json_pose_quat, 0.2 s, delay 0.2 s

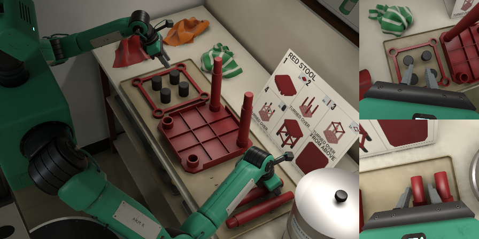R 724 -319 23, 41 0 -91, 0 -100 0, 46. L 634 295 150, 41 -20 -89, -43 -90 0, 32. Base. Camera -1 -1039 1378, 32 61 -73, 89 -46 0
{"right": {"position": [0.724, -0.319, 0.023], "rotation": [0.000, -0.978, 0.001, -0.210], "gripper": 0.046}, "left": {"position": [0.634, 0.295, 0.150], "rotation": [0.053, 0.948, -0.212, 0.230], "gripper": 0.032}, "base": [0.000, 0.000, 0.000]}

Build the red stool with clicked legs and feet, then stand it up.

{"right": {"position": [0.724, -0.318, 0.023], "gripper": 0.010}}
